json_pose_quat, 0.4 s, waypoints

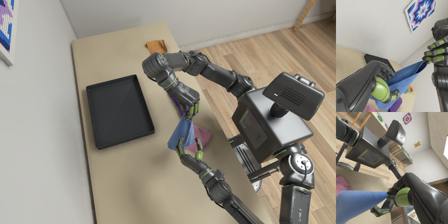R 414 -67 1190, 4 33 -94, -83 53 15, 0, tips 12 40 125, 21 49 125, 4 47 125, -12 47 122, -28 49 109. L 417 -12 1061, -37 -92 -10, -93 37 0, 40, tips 15 -20 124, 21 -74 125, 4 -75 125, -13 -76 122, -28 -77 109. Base. Camera 618 275 1835, -18 -49 -85, -94 33 0
{"right": {"position": [0.414, -0.067, 1.190], "rotation": [0.096, -0.465, 0.870, 0.136], "gripper": 0.000, "thumb": [0.012, 0.040, 0.125], "index": [0.021, 0.049, 0.125], "middle": [0.004, 0.047, 0.125], "ring": [-0.012, 0.047, 0.122], "little": [-0.028, 0.049, 0.109]}, "left": {"position": [0.417, -0.012, 1.061], "rotation": [0.555, 0.415, -0.616, 0.374], "gripper": 0.040, "thumb": [0.015, -0.020, 0.124], "index": [0.021, -0.074, 0.125], "middle": [0.004, -0.075, 0.125], "ring": [-0.013, -0.076, 0.122], "little": [-0.028, -0.077, 0.109]}, "base": [0.000, 0.000, 0.000]}

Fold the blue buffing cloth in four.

{"right": {"thumb": [0.017, 0.060, 0.117], "index": [0.020, 0.039, 0.121], "middle": [0.005, 0.042, 0.123], "ring": [-0.012, 0.048, 0.122], "little": [-0.027, 0.050, 0.109]}, "left": {"position": [0.419, -0.016, 1.062], "rotation": [0.595, 0.343, -0.658, 0.310], "gripper": 0.035, "thumb": [0.015, -0.025, 0.124], "index": [0.021, -0.072, 0.125], "middle": [0.004, -0.073, 0.125], "ring": [-0.013, -0.074, 0.122], "little": [-0.028, -0.076, 0.109]}}
